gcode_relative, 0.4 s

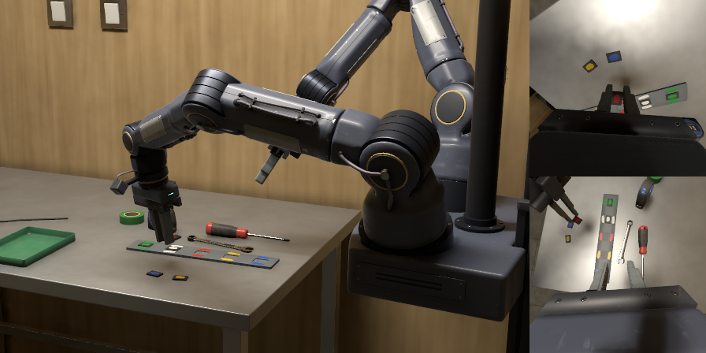R 487 -139 181, 49 15 -86, 30 -95 0, 34. L 621 51 71, -12 -13 -98, 93 -37 -6, 19. Camera -385 1531 665, 45 -86 -25, -89 -46 1

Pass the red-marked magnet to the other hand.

T1 G91 G1 X-11.2 Y48.5 Z-5.7 A-0.4 B1.2 C8.2 S33.6
T2 G91 G1 X-32.4 Y-26.2 Z13.0 A-5.9 B2.6 C-14.6 S0.0
